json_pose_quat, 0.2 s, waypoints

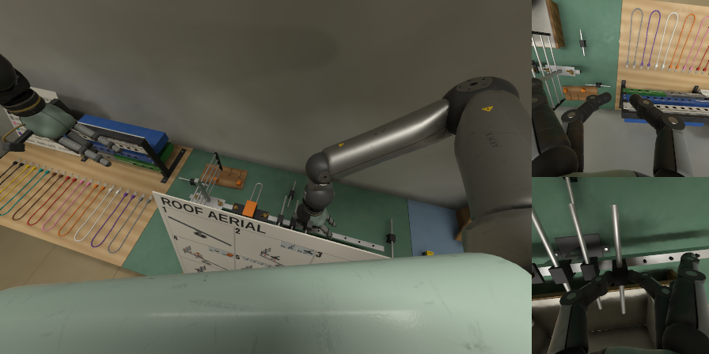R 336 -168 156, -3 -6 -100, -35 -93 6, 15, tips 0 -17 144, 23 89 140, 0 16 146, -23 83 143. L 505 478 413, 0 0 -100, 33 94 0, 26, tips 0 23 144, 23 -102 129, 0 -21 147, -23 -102 129. Base. Camera 124 -3 847, 52 -4 -85, -7 -100 0
{"right": {"position": [0.336, -0.168, 0.156], "rotation": [0.031, 0.983, -0.178, -0.008], "gripper": 0.015, "thumb": [0.000, -0.017, 0.144], "index": [0.023, 0.089, 0.140], "middle": [0.000, 0.016, 0.146], "ring": [-0.023, 0.083, 0.143]}, "left": {"position": [0.505, 0.478, 0.413], "rotation": [0.000, -0.169, -0.986, -0.002], "gripper": 0.026, "thumb": [0.000, 0.023, 0.144], "index": [0.023, -0.102, 0.129], "middle": [0.000, -0.021, 0.147], "ring": [-0.023, -0.102, 0.129]}, "base": [0.000, 0.000, 0.000]}

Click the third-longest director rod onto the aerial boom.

{"right": {"position": [0.336, -0.166, 0.152], "gripper": 0.000, "thumb": [0.000, 0.016, 0.125], "middle": [0.000, -0.031, 0.112], "ring": [-0.023, 0.082, 0.144]}, "left": {"thumb": [0.000, 0.022, 0.145], "index": [0.023, -0.102, 0.130]}}
